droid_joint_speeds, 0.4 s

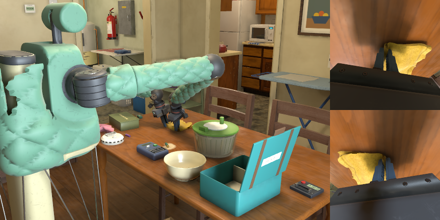R joints 96 15 -122 93 -98 46 161, 805 92 21, 21 19 -96, -95 -17 -25, 7. L joints 75 47 -94 103 69 -63 -33, 803 192 21, 24 -16 -96, 97 -4 25, 8. Torso joints 649. Base. Camera -517 -1374 720, 62 74 -28, 76 -64 -1

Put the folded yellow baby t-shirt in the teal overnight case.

[0.01, 0.01, 0.03, -0.01, 0.09, 0.04, -0.05, 0.96, 0.02, 0.01, 0.02, 0.00, 0.07, -0.03, 0.00, 0.95, 0.000, 0.000, 0.000, 0.000]
